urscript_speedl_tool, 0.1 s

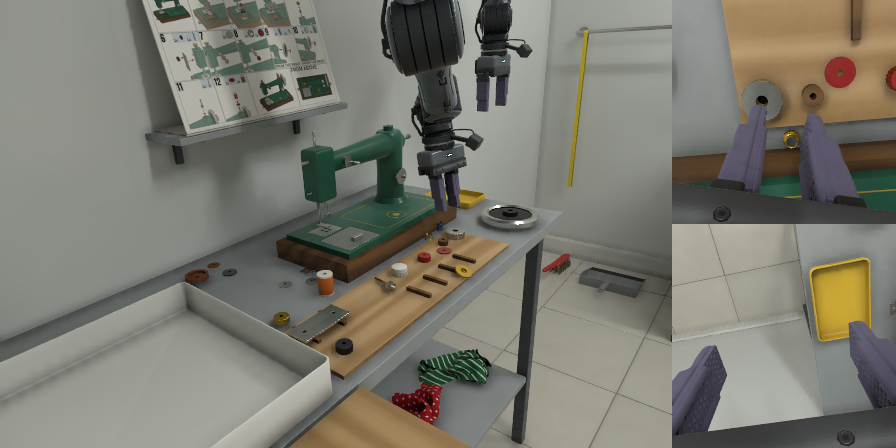R 403 194 1292, 0 100 0, -68 0 -73, 94. L 219 355 983, 12 99 -11, -85 4 -52, 28. Base. Camera 449, -3 36 93, 100 7 0

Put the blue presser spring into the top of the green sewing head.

speedl(in_tool([0.000, 0.000, 0.000, 0.00, 0.00, 0.00]), a=5) # right
rq_move(0) # right
speedl(in_tool([-0.098, -0.083, 0.000, -0.05, -0.28, -0.58]), a=5) # left
rq_move(179) # left
set_base([0.000, 0.000, 0.00])
